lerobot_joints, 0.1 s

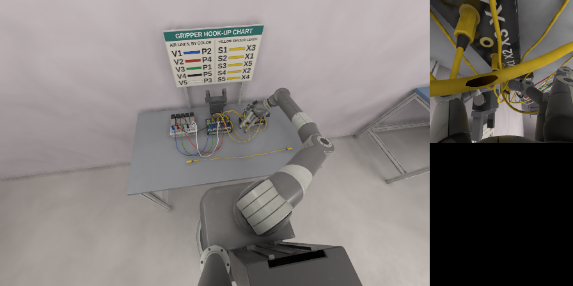R joints 65 106 87 66 144 -84 35, 695 -162 920, 19 66 -73, -95 32 4, 24, tips 0 -25 158, 30 116 164, 0 23 160, -30 124 157. Torso joints 910. Base. Camera 7 146 1763, 51 -8 -86, -15 -99 0
{"j1.pos": 65.0, "j2.pos": 105.6, "j3.pos": 87.4, "j4.pos": 65.9, "j5.pos": 144.3, "j6.pos": -84.2, "j7.pos": 35.1, "grip.pos": 16, "thumb_x.pos": 0.0, "thumb_y.pos": -24.7, "thumb_z.pos": 157.5, "index_x.pos": 30.3, "index_y.pos": 116.1, "index_z.pos": 164.3, "middle_x.pos": 0.0, "middle_y.pos": 22.6, "middle_z.pos": 159.7, "ring_x.pos": -30.3, "ring_y.pos": 124.3, "ring_z.pos": 157.1, "t1.pos": 909.8, "forward.pos": 0.0, "left.pos": 0.0, "turn_left.pos": 0.0}

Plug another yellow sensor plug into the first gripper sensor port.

{"j1.pos": 65.6, "j2.pos": 104.6, "j3.pos": 87.5, "j4.pos": 66.5, "j5.pos": 145.2, "j6.pos": -84.9, "j7.pos": 35.7, "grip.pos": 16, "thumb_x.pos": 0.0, "thumb_y.pos": -25.4, "thumb_z.pos": 157.7, "index_x.pos": 30.3, "index_y.pos": 120.5, "index_z.pos": 160.3, "middle_x.pos": 0.0, "middle_y.pos": 22.5, "middle_z.pos": 159.7, "ring_x.pos": -30.3, "ring_y.pos": 125.1, "ring_z.pos": 157.2, "t1.pos": 909.8, "forward.pos": -0.2, "left.pos": 0.0, "turn_left.pos": 0.0}
